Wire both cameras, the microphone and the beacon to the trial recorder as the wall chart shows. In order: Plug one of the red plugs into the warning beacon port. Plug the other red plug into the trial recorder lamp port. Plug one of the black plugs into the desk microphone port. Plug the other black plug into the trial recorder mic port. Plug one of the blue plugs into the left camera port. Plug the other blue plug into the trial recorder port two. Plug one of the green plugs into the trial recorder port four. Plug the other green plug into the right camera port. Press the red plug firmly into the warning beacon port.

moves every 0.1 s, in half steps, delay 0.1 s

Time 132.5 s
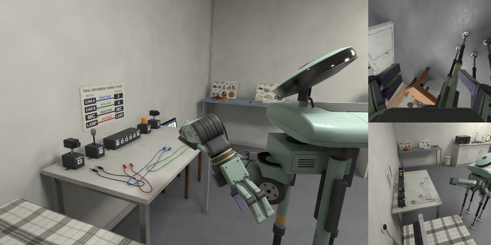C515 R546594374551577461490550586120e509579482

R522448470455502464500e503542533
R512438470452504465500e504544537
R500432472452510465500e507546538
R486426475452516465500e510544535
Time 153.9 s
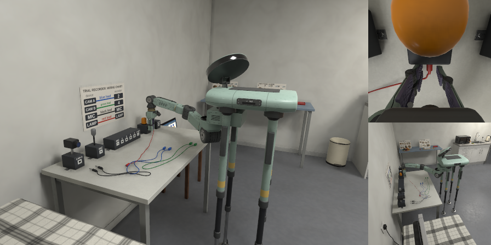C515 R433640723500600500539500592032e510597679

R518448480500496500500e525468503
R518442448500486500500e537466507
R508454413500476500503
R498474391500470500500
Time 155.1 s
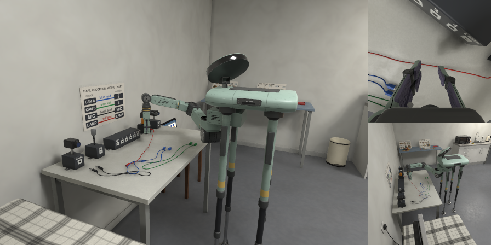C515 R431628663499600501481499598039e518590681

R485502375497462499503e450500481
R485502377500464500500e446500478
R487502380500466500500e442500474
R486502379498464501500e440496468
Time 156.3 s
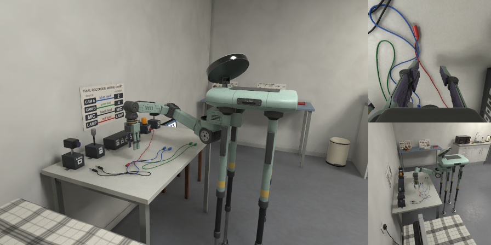C515 R422630583501600500415500552048e478588655

R487502391498468501500e447500422
R490516422499476503500
R494526453499486503500
R498520479
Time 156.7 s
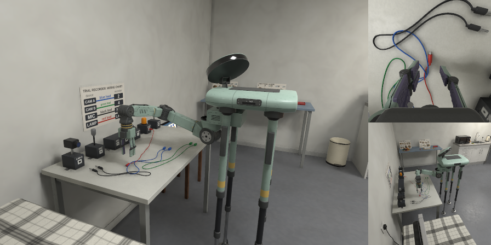C515 R419633563500600500406500533048e467588639

hold
R500500500500500500500
hold
hold
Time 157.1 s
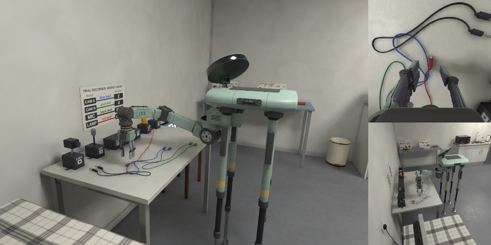C515 R419634561500600500405500532048e466589637

R497520499500502500472
R494540496500504500500
R492548497500504500500
R494546496500504500500e496518501
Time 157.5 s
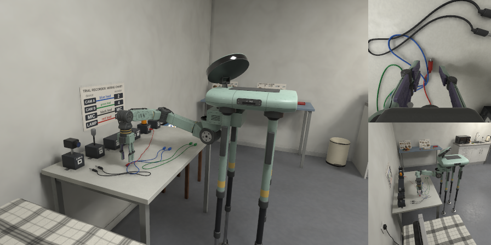C515 R418640561500600500406500534041e465592637

R497540497
R499530498500500500471
R500518500
hold
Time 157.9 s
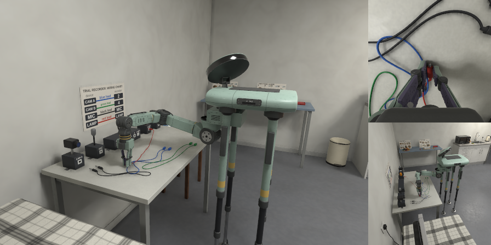C515 R418647560500600500406500535014e464596637

hold
hold
hold
hold
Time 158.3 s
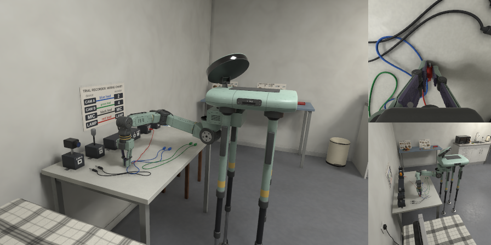C515 R418647560500600500406500535012e464596637

hold
R494484496
R485468489
R468476474
R461500466
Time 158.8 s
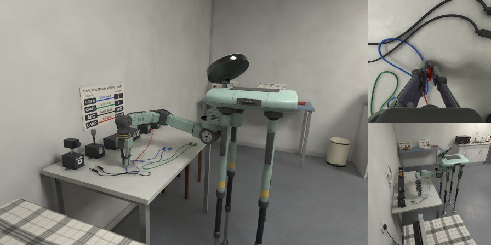C515 R416644559500600500406500535012e463595635

R471520475e486506469
R487526488e494508490
R496518495e501504504
Re501502502
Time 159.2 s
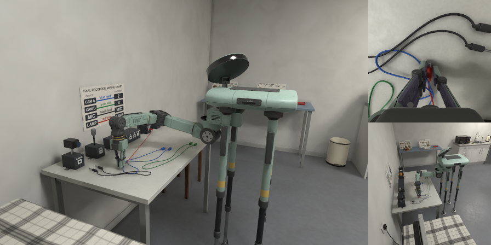C515 R410647554501600500406501535012e460596628

hold
hold
hold
R499502498498502501510
R499502498498502501509
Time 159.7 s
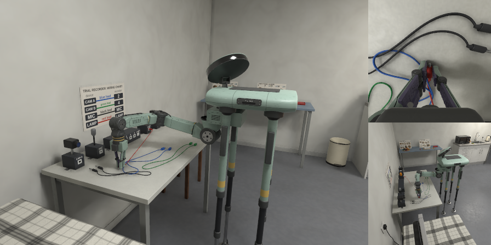C515 R410647554500600500406500535012e460596628

hold
hold
R503486507
R507462517
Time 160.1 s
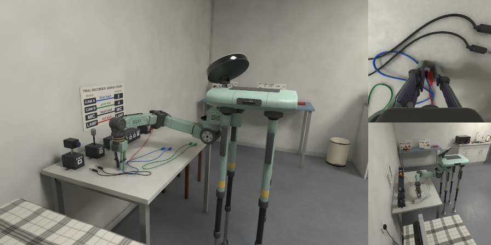C515 R410648554500600500407500536021e460596628

R513446538500500500509
R523444564e532470552
R530458585500500500520e541476570
R534476596e550490581
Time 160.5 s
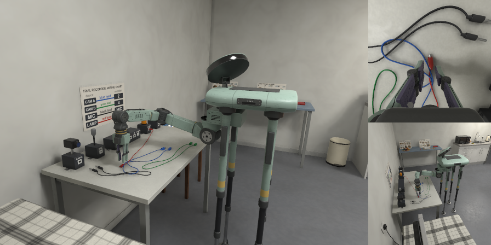C515 R413638562500600500407500536029e464591635

R530494585500502500513e545500570
R523500568
R514500542501500497500
hold
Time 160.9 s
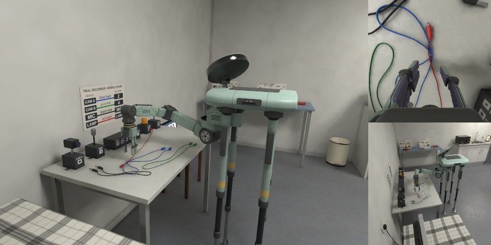C515 R419635580499600499407499537050e474591651

hold
R500500500
hold
B500503500
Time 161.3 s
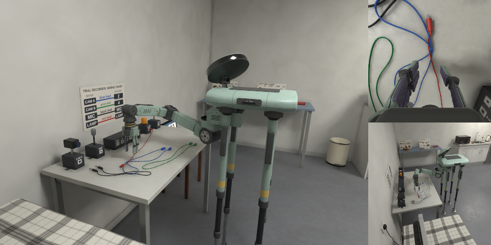C515 R420635582500600500407500536050e475591652

B499509501
B499518502
B499527502
B498532502
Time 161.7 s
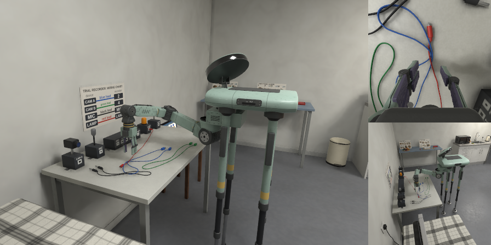C515 R418634577500600500407500536050e474591648

B498535503
B498533503
B498528502
B499520502
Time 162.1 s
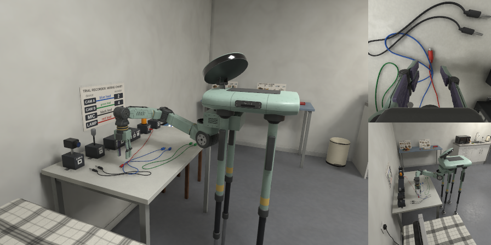C515 R413635562500600500406500535050e468591634

B500510501
hold
hold
hold
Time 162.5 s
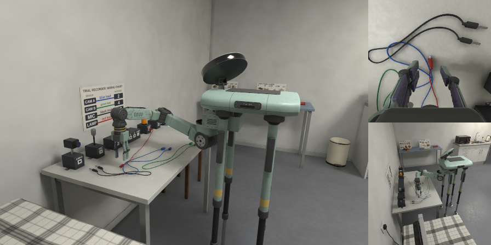C515 R412635558500600500406500535050e466591628

hold
hold
R500502500500498500470
R497516497500492500500
R495532493500486500500
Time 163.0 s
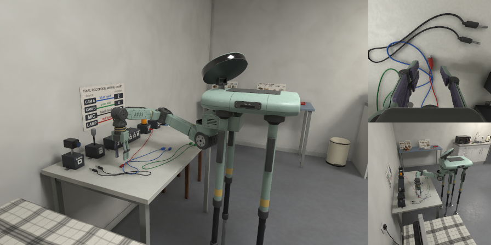C515 R412635558500600500406500535049e466591628

R494544491500484500500
R494546491500484500500
R498542494500490500500
R499532498500496500480e498510501
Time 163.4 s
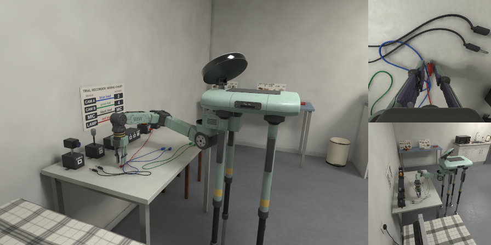C515 R411643556500600500403500524020e464596628

R500518500
hold
hold
hold
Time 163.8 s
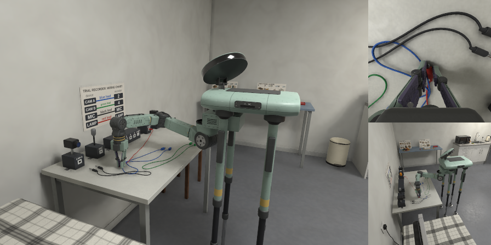C515 R410648556500600500402500522014e464598628

hold
hold
hold
R493482494
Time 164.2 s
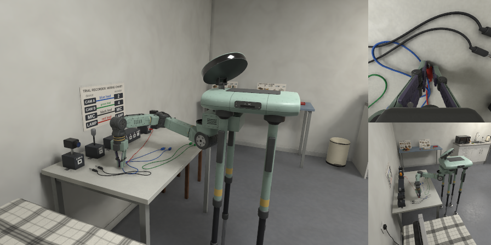C515 R410648556500600500403500522013e464598628

R485466484
R473476470
R465498460
R473518470
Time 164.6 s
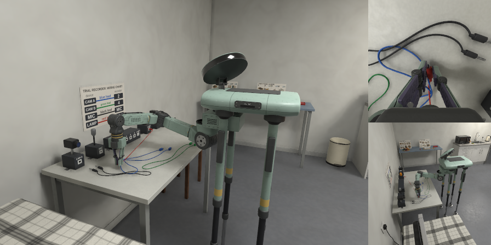C515 R407643553501600500403501522013e461596624

R486528482e491508488
R496520489
hold
R501502491496500501500
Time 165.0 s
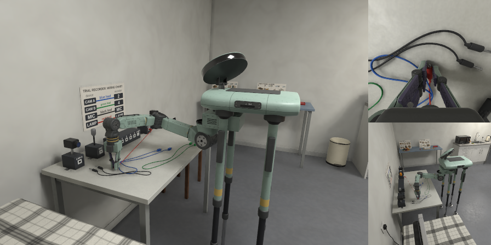C515 R403647550501600501403501523012e458597620

hold
hold
hold
hold
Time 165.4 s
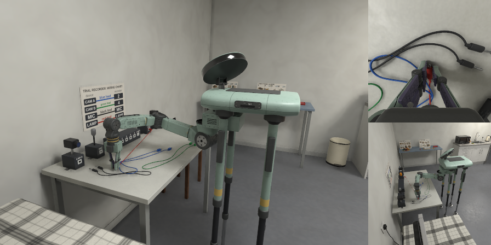C515 R404647550501600501403500523012e458597620

hold
hold
hold
hold
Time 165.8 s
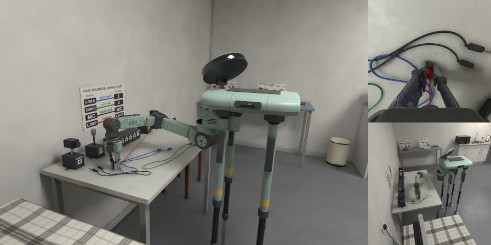C515 R404647550501600501403500523012e458597620

hold
hold
hold
hold
hold
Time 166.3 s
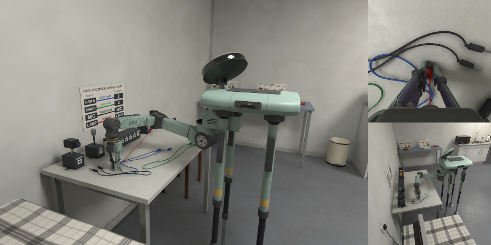C515 R404647550500600501403500523012e458597620

R498500490496500501510
hold
R500502496
R501502502
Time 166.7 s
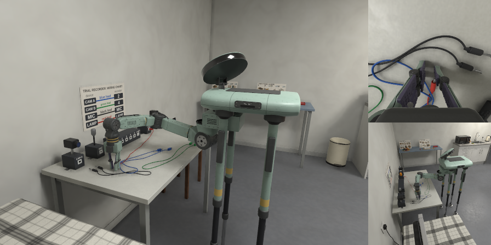C515 R403647548500600500403500522023e458597620

R503488507
R504462516
R504444520500500500527
R503442518
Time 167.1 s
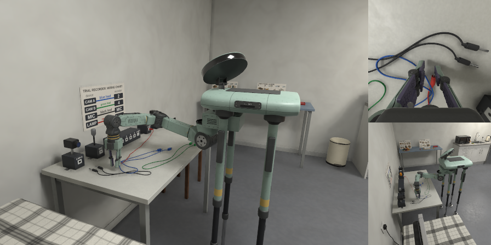C515 R404642551500600500403500523023e459596621

R503456512
R502480506
hold
hold
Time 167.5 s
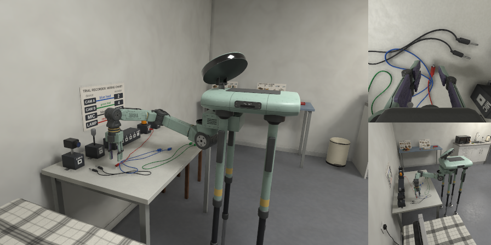C515 R405634553500600500403500523046e461592622

hold
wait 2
R506500530e518494523
R513500564500498500500e533496545
R518498594e547504563
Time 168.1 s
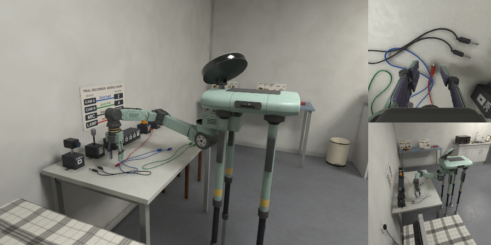C515 R405635555500600500403500523050e462592623

R523500611500496500500e563492572
R525502623e576480573
R524500620501496497500e572490562
R523500618e567504555
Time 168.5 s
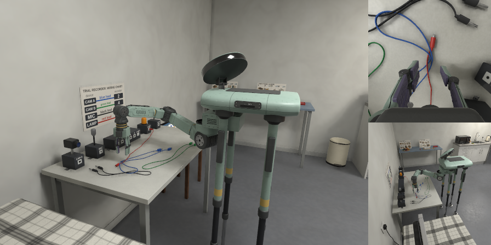C515 R410635579499600500402499520050e476590639

R523500616500498500500e568510552
R520500593500498500500e554510539
R514500568502498499500e537504524
R507500534
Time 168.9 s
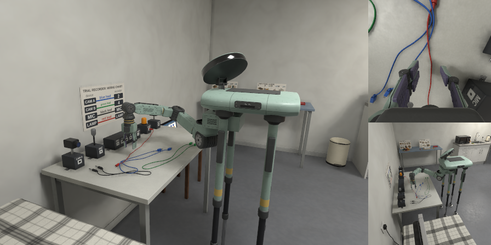C515 R415634602500600499402500518050e490592650

hold
hold
hold
R496520501500502500470
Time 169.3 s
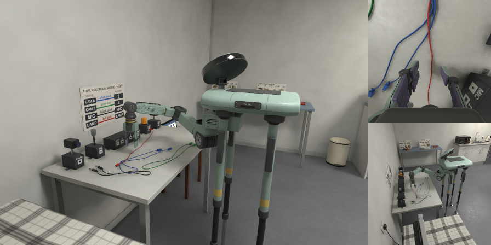C515 R416634607500600500402500518050e492592651

R493542505500504500500
R491552506500504500500
R493550505500504500500
R496542501e501514504
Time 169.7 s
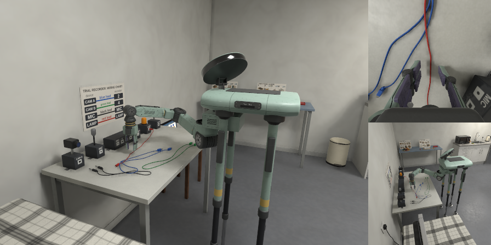C515 R414642608500600500402500520037e492596652

R500532500500500500471
R500516500
hold
hold
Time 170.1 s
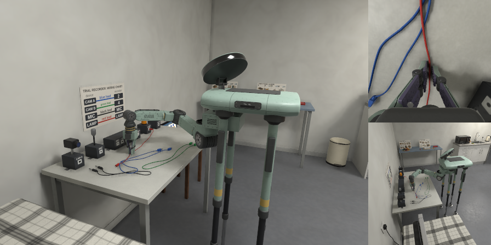C515 R414649608500600500402500521006e492599652

hold
hold
R502472506
R503444514
